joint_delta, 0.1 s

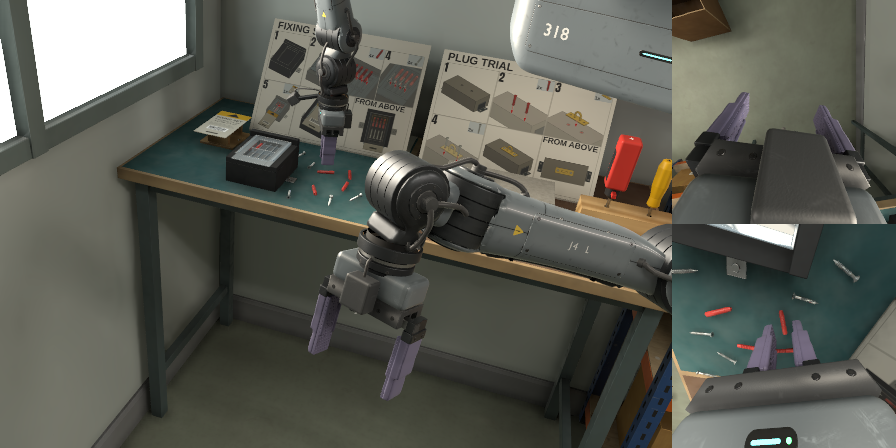R joints 3 99 -118 102 24 -2 -52, -93 -594 43, 0 0 -100, -69 -73 0, 25. L joints 27 -5 -48 87 22 -100 26, 512 -45 165, 27 3 -96, 1 -100 -3, 94. Torso joints 543. Base. Camera 964 244 659, -69 -52 -51, -64 76 10

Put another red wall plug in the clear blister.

R500483499485501496506500 L500501500501500500500500 B500500500
